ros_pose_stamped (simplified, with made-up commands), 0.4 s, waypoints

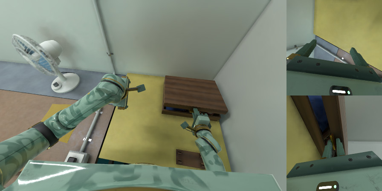R 419 -267 879, 92 -10 -38, 38 -2 92, 14. L 436 100 996, 53 -5 -85, -84 5 -53, 110. Base. Head 3 54. Camera 115 4 1440, 58 3 -81, 5 -100 0
right_pose: {position: {x: 0.4185, y: -0.2670, z: 0.8786}, orientation: {x: 0.614, y: 0.560, z: 0.367, w: 0.417}}
right_gripper: {position: 0.0141}
left_pose: {position: {x: 0.4359, y: 0.0997, z: 0.9962}, orientation: {x: -0.656, y: 0.702, z: -0.209, w: 0.183}}
left_gripper: {position: 0.1096}
base: {forward: 0.0000, left: 0.0000, turn_left: 0.000}
head: {pan: 0.051, tilt: 0.949}

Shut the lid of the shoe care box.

right_pose: {position: {x: 0.4169, y: -0.2664, z: 0.8685}, orientation: {x: 0.612, y: 0.557, z: 0.372, w: 0.420}}
right_gripper: {position: 0.0139}
left_pose: {position: {x: 0.4356, y: 0.0999, z: 0.9961}, orientation: {x: -0.656, y: 0.702, z: -0.210, w: 0.183}}
left_gripper: {position: 0.1093}
base: {forward: 0.0001, left: -0.0001, turn_left: 0.000}
head: {pan: 0.053, tilt: 0.949}
